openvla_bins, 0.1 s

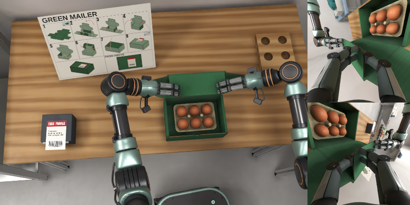R 240 -51 1158, -87 19 45, -46 0 -89, 1, tips 0 -10 146, 12 8 147, -12 8 147. L 76 -38 1155, 87 8 49, -49 7 87, 1, tips 0 10 146, 12 -8 147, -12 -8 146. Base. Camera 1322, 0 -29 -96

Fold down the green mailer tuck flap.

128 126 120 95 135 146 0 128 121 131 128 133 130 128 132 129 128 125 120 95 125 109 1 128 135 131 128 123 130 128 125 129 128 128 128
